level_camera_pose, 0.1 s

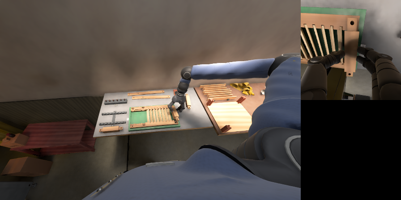R 217 757 499, -8 98 -18, 99 10 8, 31, tips 0 -28 175, 15 26 177, -15 26 178. Base. Head -15 50. Camera 837, 0 77 63, 100 0 0
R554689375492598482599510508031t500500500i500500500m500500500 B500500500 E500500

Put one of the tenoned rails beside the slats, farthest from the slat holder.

R553689376496599484600506508017t500523492i500482494m500481494 B500500499
